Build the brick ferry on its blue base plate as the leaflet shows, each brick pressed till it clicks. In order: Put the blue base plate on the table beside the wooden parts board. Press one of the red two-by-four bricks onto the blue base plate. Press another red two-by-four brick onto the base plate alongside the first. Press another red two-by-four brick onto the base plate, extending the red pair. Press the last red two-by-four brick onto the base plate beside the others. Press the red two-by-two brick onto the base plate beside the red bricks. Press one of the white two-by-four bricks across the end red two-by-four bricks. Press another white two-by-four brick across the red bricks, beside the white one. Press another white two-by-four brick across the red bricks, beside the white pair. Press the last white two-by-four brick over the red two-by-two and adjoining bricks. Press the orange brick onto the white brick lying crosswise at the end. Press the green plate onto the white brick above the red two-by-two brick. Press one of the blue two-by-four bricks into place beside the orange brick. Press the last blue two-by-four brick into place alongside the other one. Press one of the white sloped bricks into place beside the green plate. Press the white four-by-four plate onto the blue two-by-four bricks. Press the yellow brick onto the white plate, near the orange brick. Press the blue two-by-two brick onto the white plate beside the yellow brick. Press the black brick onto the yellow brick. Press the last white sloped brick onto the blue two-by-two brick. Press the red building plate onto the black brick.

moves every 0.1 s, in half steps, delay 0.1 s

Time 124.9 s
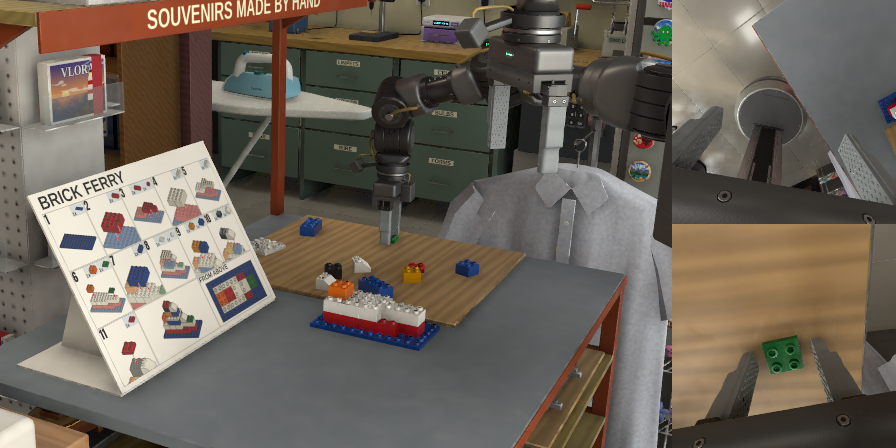C518 R534663728500600500535500594051e579570692 L554569518500600500470500595110e619485489

R499500498500500500467
hold
R500500500
hold
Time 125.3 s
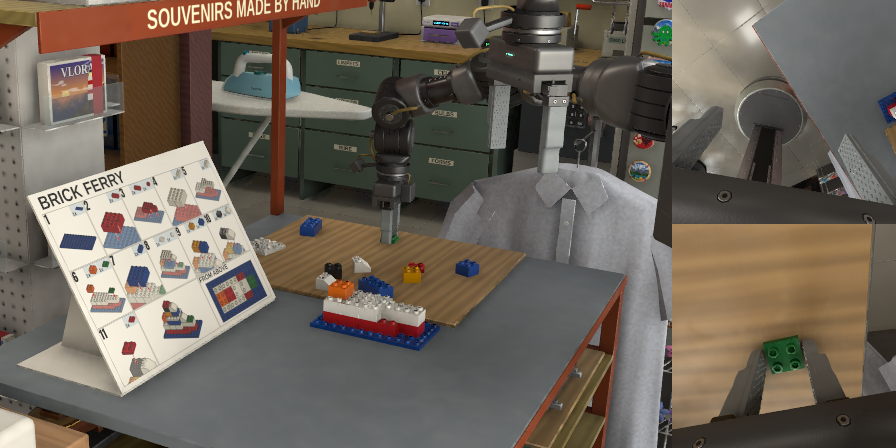C518 R534663728500600500535500594031e579570692 L554569518500600500470500595110e619485489

hold
hold
R501484496
R500460487
R503450461
